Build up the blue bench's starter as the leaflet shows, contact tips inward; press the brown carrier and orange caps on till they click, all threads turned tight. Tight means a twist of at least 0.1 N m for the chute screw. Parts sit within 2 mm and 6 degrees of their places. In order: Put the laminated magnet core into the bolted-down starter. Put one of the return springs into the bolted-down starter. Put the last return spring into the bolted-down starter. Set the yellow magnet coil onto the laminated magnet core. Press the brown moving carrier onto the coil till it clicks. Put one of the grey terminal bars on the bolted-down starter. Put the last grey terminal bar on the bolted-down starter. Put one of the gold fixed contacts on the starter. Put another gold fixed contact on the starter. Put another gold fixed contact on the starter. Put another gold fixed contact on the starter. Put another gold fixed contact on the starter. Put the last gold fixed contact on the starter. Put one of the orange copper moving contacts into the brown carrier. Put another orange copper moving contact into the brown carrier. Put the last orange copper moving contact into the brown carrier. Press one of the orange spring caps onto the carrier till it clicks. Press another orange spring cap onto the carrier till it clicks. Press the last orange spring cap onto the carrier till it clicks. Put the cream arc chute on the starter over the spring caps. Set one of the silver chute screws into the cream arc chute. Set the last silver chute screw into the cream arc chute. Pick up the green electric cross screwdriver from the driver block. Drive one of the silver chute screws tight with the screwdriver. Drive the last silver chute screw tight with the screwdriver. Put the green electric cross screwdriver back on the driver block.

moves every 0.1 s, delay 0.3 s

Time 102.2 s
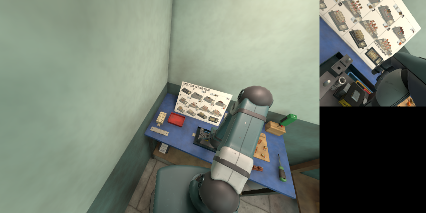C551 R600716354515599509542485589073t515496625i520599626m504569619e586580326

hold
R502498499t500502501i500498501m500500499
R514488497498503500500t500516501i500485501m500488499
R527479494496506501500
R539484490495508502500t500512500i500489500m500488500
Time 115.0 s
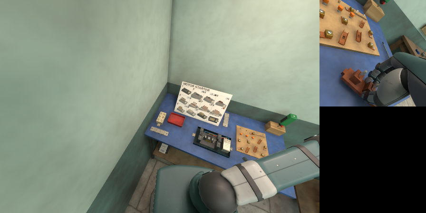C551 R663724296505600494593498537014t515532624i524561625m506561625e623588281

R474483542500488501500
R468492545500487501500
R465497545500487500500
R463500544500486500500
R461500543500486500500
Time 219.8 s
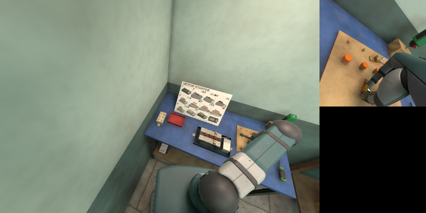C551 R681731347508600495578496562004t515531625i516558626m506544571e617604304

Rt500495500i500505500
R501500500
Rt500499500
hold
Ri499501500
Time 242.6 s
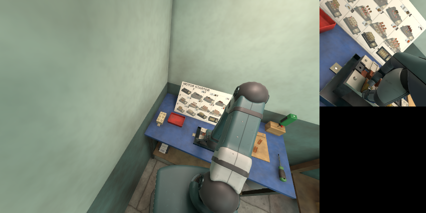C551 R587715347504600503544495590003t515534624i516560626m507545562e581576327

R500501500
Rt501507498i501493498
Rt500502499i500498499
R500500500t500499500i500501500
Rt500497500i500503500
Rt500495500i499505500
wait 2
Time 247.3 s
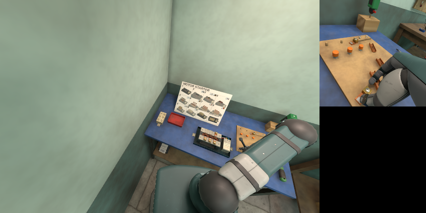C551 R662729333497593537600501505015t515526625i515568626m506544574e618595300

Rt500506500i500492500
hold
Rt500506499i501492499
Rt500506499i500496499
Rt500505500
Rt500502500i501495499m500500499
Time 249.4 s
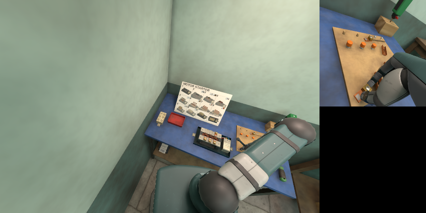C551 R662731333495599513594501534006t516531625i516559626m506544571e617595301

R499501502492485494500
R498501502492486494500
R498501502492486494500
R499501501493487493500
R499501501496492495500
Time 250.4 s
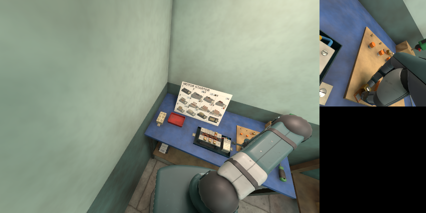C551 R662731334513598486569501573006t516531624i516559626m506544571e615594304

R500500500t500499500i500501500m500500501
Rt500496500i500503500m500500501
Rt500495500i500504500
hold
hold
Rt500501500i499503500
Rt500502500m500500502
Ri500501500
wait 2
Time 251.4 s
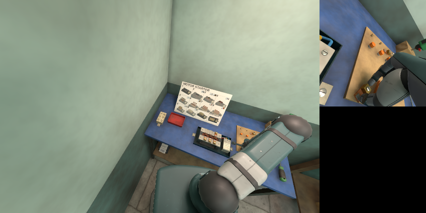C551 R661731334513598487569501572013t515526624i516564626m507544572e615594304

R500499500
R500498500500501500500
R500499500502505502500
R500500499505509504500
R500500499506511505500m500500501
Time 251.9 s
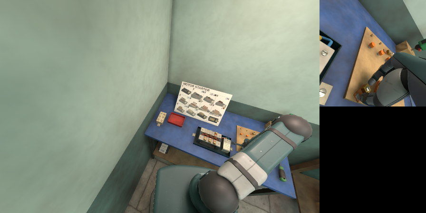C551 R662730334513598487569501572012t515528625i516565626m507544573e615594303

R500500499506511505500
R500500499506511505500
R500501498505510505500
R501501499503506503500
R501502500
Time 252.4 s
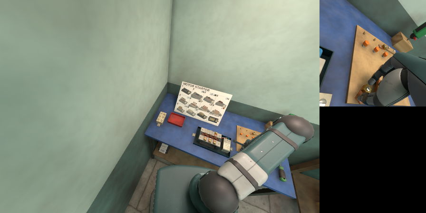C551 R661730334503600495580500559011t515528624i516565626m507544574e616593303

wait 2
Rt500501500
hold
Rt499505500i500493500
hold
Rt500506500i501492500
Rt500506500i500497499
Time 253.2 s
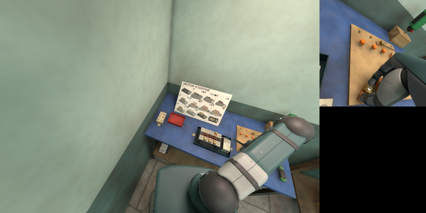C551 R661731334499600498585501553011t515528624i516565626m507544574e616594302

Rt500506500
Rt501504499i501493498m500500499
Rt500503498m500499498
Rm500499497
hold
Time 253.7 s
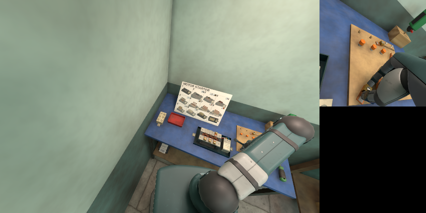C551 R661731334499600498585501553004t515533625i515560626m507544574e616594302

hold
hold
R499501500497494497500
R498501501494489495500
R499501501495491497500
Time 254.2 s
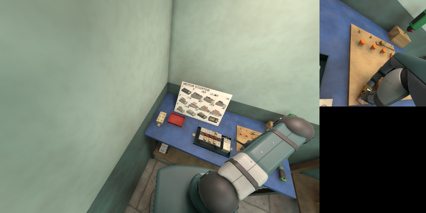C551 R661731334499600498585501553004t515532624i516558626m507543571e616594302

hold
hold
R500498500t501506499i501494498m500501499
R500493500t501509498i501491497m500500497
R500476500t501510497i501490497m500500497
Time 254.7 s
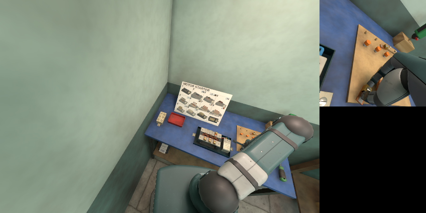C551 R661731334504600492578501562004t515532624i516558626m507543571e616594303

R499458501m500500497
R495451504500499500500m500500497
R489454509500497500500
R479466518500494500500t501509498m500500497
R469479525499491500500
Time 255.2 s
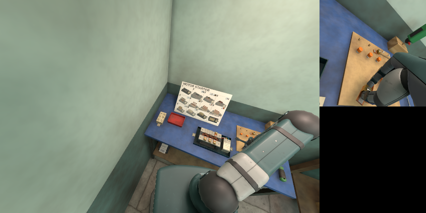C551 R661718334505600493578501562003t515532624i516557626m507544568e613585301

R462490529499490500500
R458497530500489500500m500501498
R456500529500489500500
R455501526500489501500
R454500524500489501500
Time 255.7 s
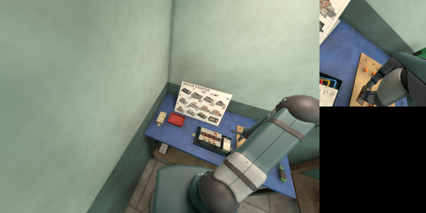C551 R646705346506600493568501573004t515532625i516557626m507544565e602570304

R452500523500489500500
R451500521500489500500
R451502518500489500500
R457512514500490500500
R467521510500492500500
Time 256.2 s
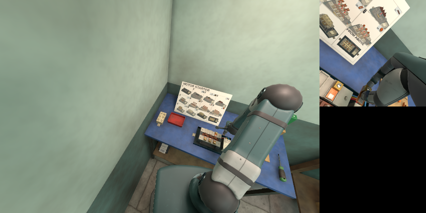C551 R622705359508600494551501586004t515532625i516557626m507545563e591568314

R481516506
R492505503500499501500
R497500501
hold
hold
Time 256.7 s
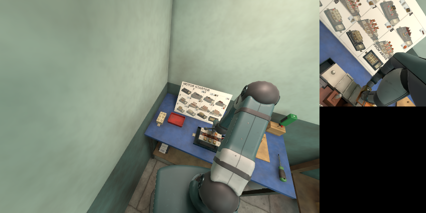C551 R605711364509599495539501592004t515532625i516557626m507545563e583572322

hold
R500504500501501501500
R500509501501502502500
R500509501
R500506500500501501500
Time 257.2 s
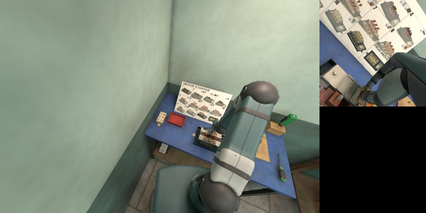C551 R605711364508600495539501592004t515532625i516557626m507545563e583572323

R500504500
R500504500
R500503500
hold
hold
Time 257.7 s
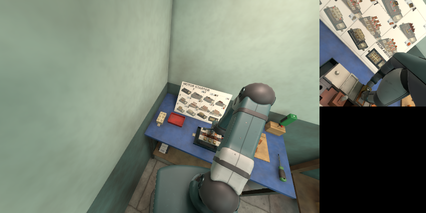C551 R605715364506600495542502591004t515532625i516557626m507545563e584575324

Rt501505499i501496499
R500500500t500499500i500499500
Rt500498500i500502500
Rt500496500i499504500
Rt500494500i499508499m500500502
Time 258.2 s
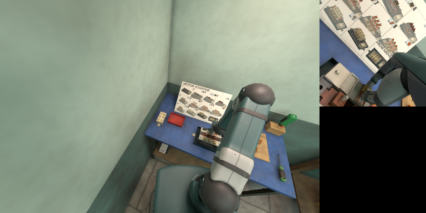C551 R605715364506600495542502591005t515532625i516557626m507545563e584576325

Rm500499505
Rt501495500i500504499m500499504
Ri500501500m499499506
Ri500499500m499500505
Rt501500500m500500505
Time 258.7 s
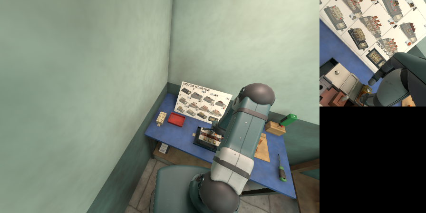C551 R605715364506600495542502591013t514526624i515565625m507544566e584576325

Rm500500502
Rm500500502
Rt501501500m500500502
R501499500t500501500
R505485501501502500500t500502500
R511469504503505501500t500503500
R521472506504510503500t500504500
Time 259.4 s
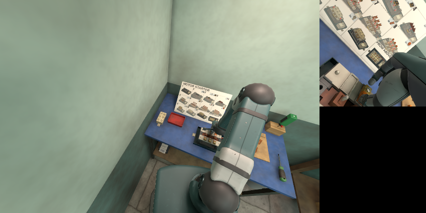C551 R604715364506600495542502591014t515525624i515564625m506543573e584576325

R529487508505514504500
R535497509507515505500
R536500508507515504500
R536500506507515504500
R537500505508516504500
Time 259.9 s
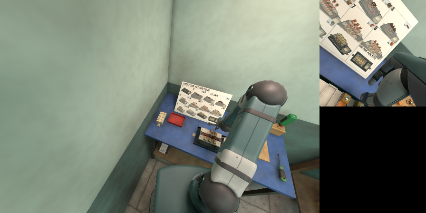C551 R613705367502600501554498584010t516529624i515564625m506543574e586569320

R538500504508516504500
R539500503508515504500
R539500502508515504500
R540500501508515504500
R540500499509515503500
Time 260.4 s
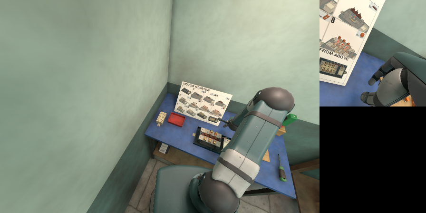C551 R632706372495599515576494564009t516530624i515564625m506543574e594574317

R541500498509515503500
R541501496509515503500
R541501495509515503500
R542500494509514503500
R543500493509514503500
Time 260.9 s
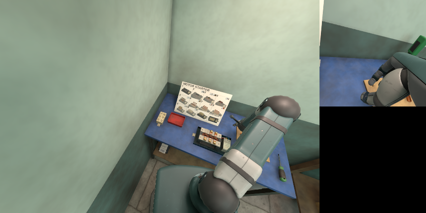C551 R651706373494595530591492541009t516530624i515564625m506543574e602581313

R543501491510515503500
R543501490510515503500
R543501488510514503500
R543501487510514502500
R539509487510513502500
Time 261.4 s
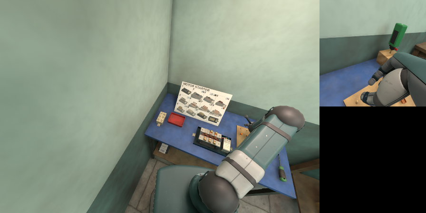C551 R676706371499587549599495511009t516530624i515564625m506543574e610590309

R534519488508511502500
R521517491505507501500
R508507495
hold
hold
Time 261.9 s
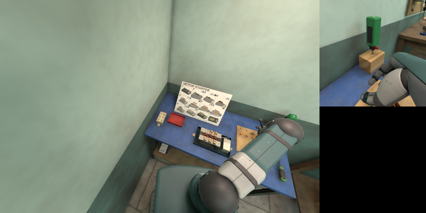C551 R698710366508577563599501486009t516530624i515564625m506543574e617603304

hold
hold
R499517500t500497500i500502500
R499533500
R499540500
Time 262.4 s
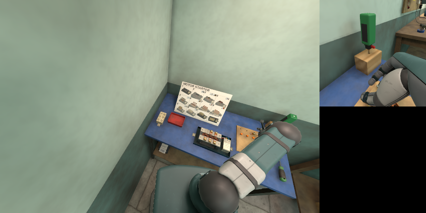C551 R700711365510576564599501484009t516530624i515564625m506543574e618606304

R500537500
R499528499
R499517499
R500508499
hold
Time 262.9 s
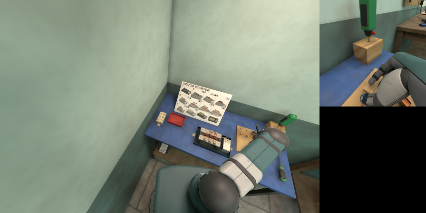C551 R700727365510576564599501484013t516527624i515566625m506543574e618621304

hold
Rt500505500i500497500
hold
Rt499505500i499497500
Rt499504500i499496500
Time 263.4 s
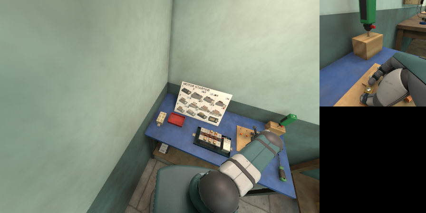C551 R700731365510576564599500484012t516527624i516565625m506543574e618625304

Rt500504500i500496500
Rt500504500i500495500
Rt500499500i500494500
Ri500494500
Rt500504499i500496499
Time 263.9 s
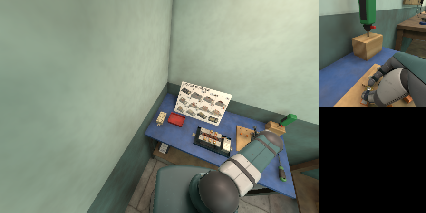C551 R700731365511576564599500484005t515533624i516563626m506543574e618625304

Rm500500498
Rt500507499i500496498m500500497
R498503501t500505499
Rm500500498
Ri501495499
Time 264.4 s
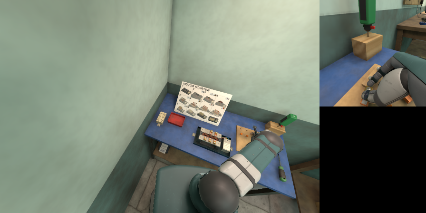C551 R701730365511576564599500484004t515534625i516560626m506544573e618625304

hold
R499503501496498501500
R499502502491494501500
R499502503487491501500
R499501503486489502500
R498502504486489502500
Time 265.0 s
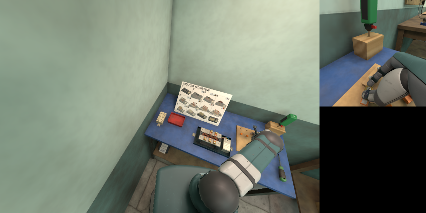C551 R701730365509577563599500485003t515534625i516560626m506544571e618625304

R498502504486488501500
R497502503487487500500
R497502504488487499500
R497503504488487499500
R497503503488486498500
